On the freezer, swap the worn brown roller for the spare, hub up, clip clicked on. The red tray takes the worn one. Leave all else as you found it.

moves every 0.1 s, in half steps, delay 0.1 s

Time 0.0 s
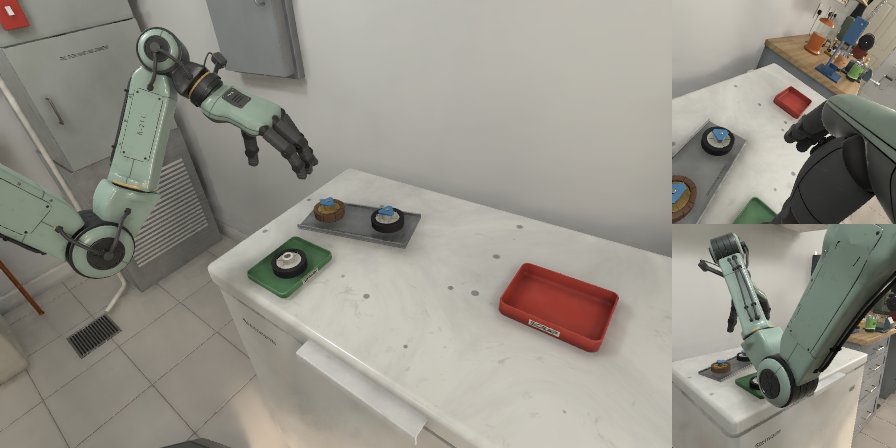C535 R462579421516598512589491455115t519487648i527625649m505626650r484626645e384589381

hold
R500504500
R500514500e500514500
R500528500e502530502
R500540500e500540500
R500548500e496544496
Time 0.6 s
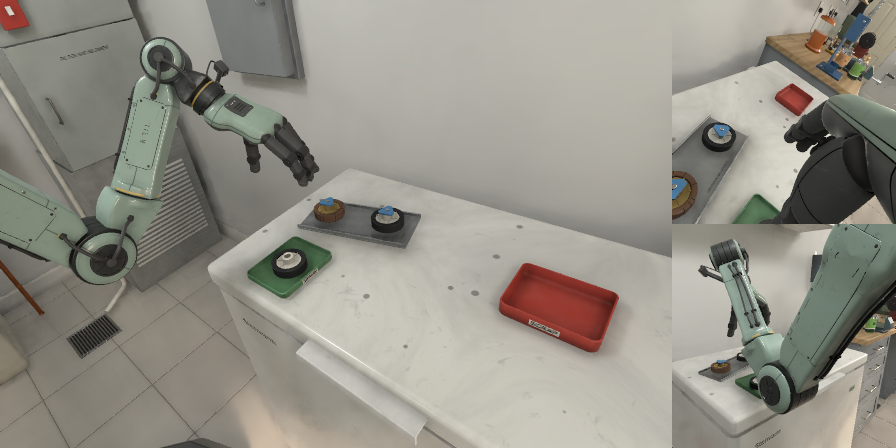C535 R462585421516598512589491455115t519487648i527625649m505626650r484626645e384594380

R500548500e496544496
R500546500e498542498
R500542500e500540500
R500540500e500540500
R500538500e500540500
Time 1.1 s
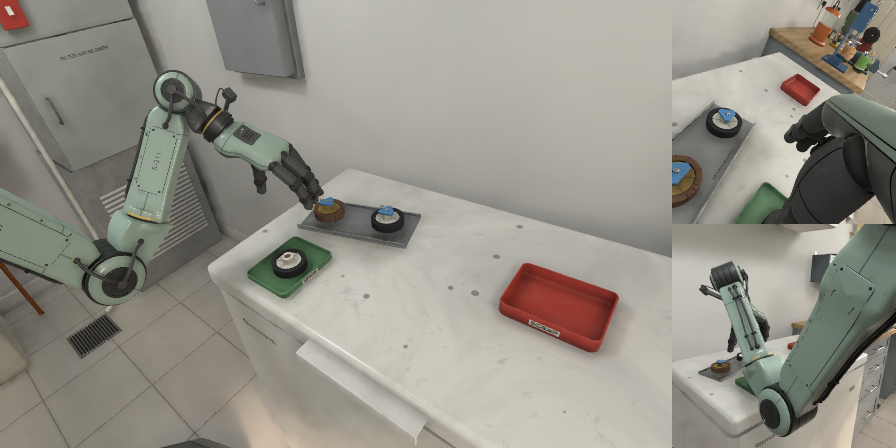C535 R462597421516598512589491455115t519487648i527625649m505626650r484626645e383604380

R498538500e500540500
R498538500e500540500
R500540500e500540500
R500540500e500540500
R500532500e504538504
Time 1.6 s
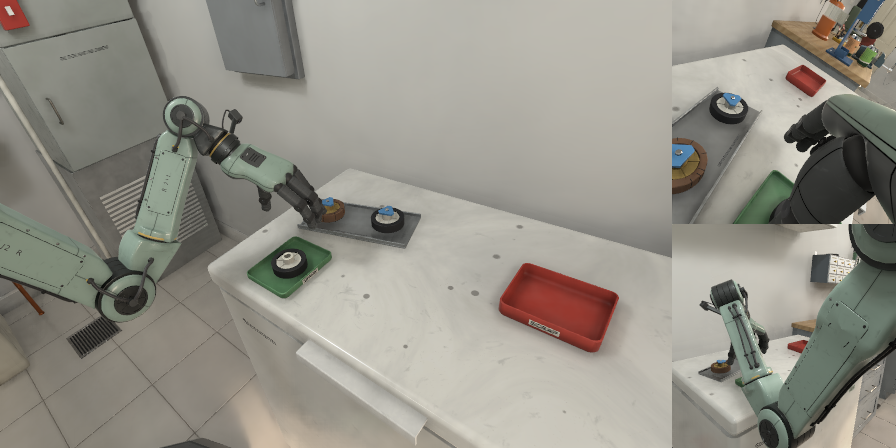C535 R462609421516598512589491455115t519487648i527625649m505626650r484626645e383617380

R500520500e508530508
hold
hold
hold
hold
